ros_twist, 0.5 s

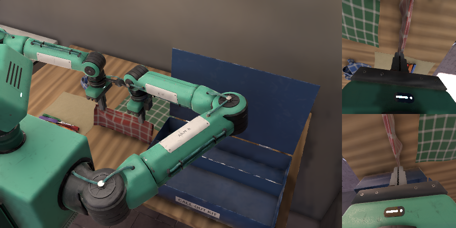R 528 -79 137, 4 0 -100, 100 0 4, 2. L 528 101 137, 3 0 -100, -100 0 -3, 2. Base. Camera -251 -567 1041, 65 30 -69, 43 -90 1

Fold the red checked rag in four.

right_twist: {linear: {x: -0.076, y: 0.000, z: -0.050}, angular: {x: 0.00, y: -0.26, z: 0.00}}
right_gripper: {position: 0.000}
left_twist: {linear: {x: -0.075, y: 0.000, z: -0.050}, angular: {x: 0.01, y: -0.27, z: 0.00}}
left_gripper: {position: 0.002}
cmd_vel: {linear: {x: 0.000, y: 0.000}, angular: {z: 0.000}}
